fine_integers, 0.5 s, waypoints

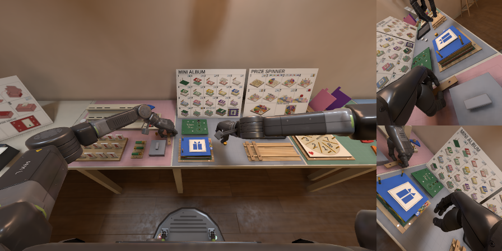R 441 -160 103, 0 0 -100, 96 27 0, 10, tips 15 34 125, 24 59 125, 6 60 126, -10 40 66, -21 39 60. L 521 113 9, -1 0 -100, -15 99 0, 6, tips 18 -32 106, 18 -61 108, 6 -45 64, -10 -41 58, -22 -41 52. Base. Head 0 47. Camera 85 0 604, 66 0 -75, 0 -100 0
44149,-15977,10295,-18947,-25028,39,993,1481,3420,12476,2357,5873,12546,638,5953,12573,-972,4024,6580,-2119,3912,5975,52125,11343,938,2352,-31247,30,587,1761,-3208,10611,1797,-6113,10750,633,-4477,6430,-1022,-4131,5762,-2154,-4120,5214,0,0,0,16,8199

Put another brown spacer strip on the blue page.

44163,-15986,10285,-18946,-25026,37,1055,1479,3407,12479,2353,5948,12540,646,6003,12595,-977,3985,6524,-2097,3897,5991,52105,11386,10511,2335,-31231,25,192,1763,-3431,10464,1827,-5720,10581,634,-4480,6393,-970,-4085,5811,-2086,-4118,5199,1,15,-1,11,8194
